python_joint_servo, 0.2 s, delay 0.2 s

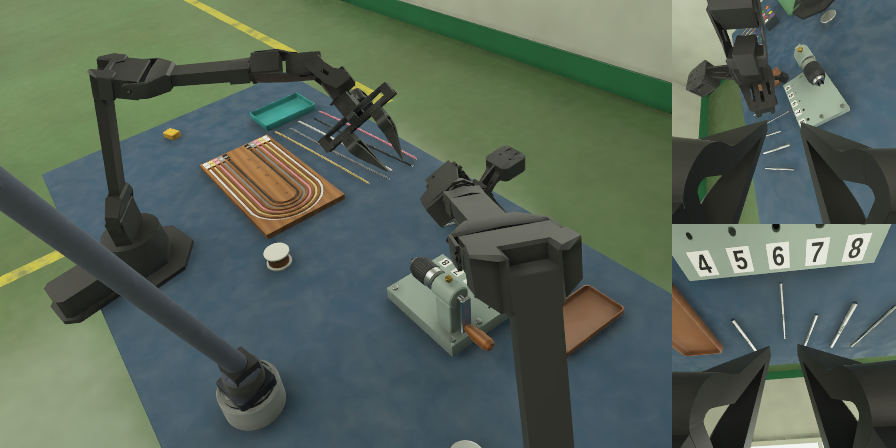R joints 50 23 89 -32 57 79, 447 -142 912, 49 -10 -87, 22 97 2, 24. L joints 44 16 79 38 55 74, 385 20 1052, 3 -72 -69, -69 48 -53, 30. Camera -186 -553 1581, 47 62 -62, 70 -69 -16
right.servo_j([0.881, 0.401, 1.553, -0.552, 0.994, 1.370])
right.gripper.move(0.024)
left.servo_j([0.760, 0.283, 1.378, 0.663, 0.952, 1.295])
left.gripper.move(0.030)

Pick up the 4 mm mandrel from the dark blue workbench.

right.servo_j([0.879, 0.440, 1.553, -0.573, 0.954, 1.375])
